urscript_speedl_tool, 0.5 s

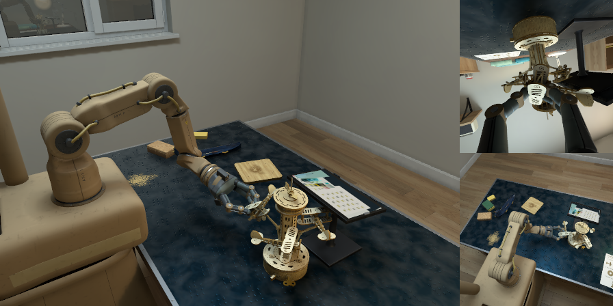R 44 518 714, 71 27 -65, 69 -12 71, 11, tips 0 -16 122, 10 5 123, -10 14 122. Camera 1399, -1 46 89, 100 1 0

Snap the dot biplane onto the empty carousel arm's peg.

speedl(in_tool([-0.001, -0.002, 0.007, 0.00, 0.00, -0.01]), a=5)
rq_move(255)
set_thumb([0.000, 0.000, 0.000])
set_index([0.000, 0.000, 0.000])
set_middle([0.000, 0.000, 0.000])
